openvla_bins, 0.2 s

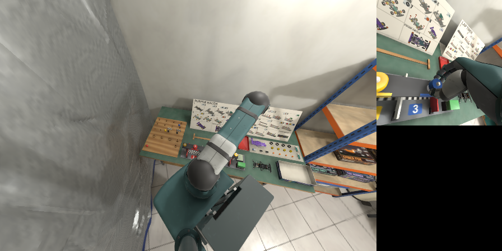R 293 202 982, 0 57 82, 68 -60 42, 25, tips 16 26 125, 24 66 125, 6 67 125. Base. Camera 1053, 0 -59 -81

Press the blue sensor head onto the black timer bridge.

128 132 134 129 128 131 28 128 128 128 128 128 128 128 128 128 128 128 128
